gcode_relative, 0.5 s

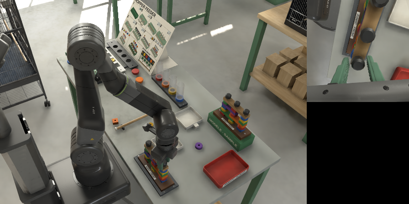R 294 -164 140, 0 0 -100, 92 38 0, 35. Base. Camera -89 -707 1143, 37 60 -71, 86 -51 1

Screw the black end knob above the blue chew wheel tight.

G91 G1 X0.0 Y0.0 Z0.0 A0.0 B0.0 C0.0 S0.0
